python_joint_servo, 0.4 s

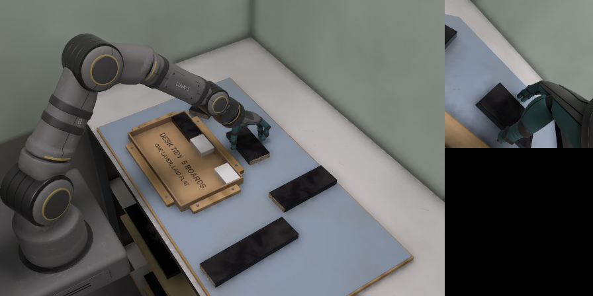R joints -23 36 -16 101 4 8 11, 580 75 38, 0 0 -100, 100 -4 0, 69, tips 13 -2 105, 17 80 106, 4 80 106. Torso joints 505. Base. Camera 4 -764 1007, 37 61 -70, 85 -52 -1
arm.servo_j([-0.394, 0.620, -0.286, 1.760, 0.073, 0.147, 0.188])
arm.gripper.move(0.069)
arm.move_thumb(0.013, -0.002, 0.105)
arm.move_index(0.017, 0.080, 0.106)
arm.move_middle(0.004, 0.080, 0.106)
torso.move(0.505)
base.move(0.000, 0.000, 0.000)

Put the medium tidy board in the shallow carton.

arm.servo_j([-0.391, 0.629, -0.283, 1.762, 0.074, 0.136, 0.188])
arm.gripper.move(0.062)
arm.move_thumb(0.013, 0.002, 0.105)
arm.move_index(0.017, 0.077, 0.106)
arm.move_middle(0.004, 0.076, 0.106)
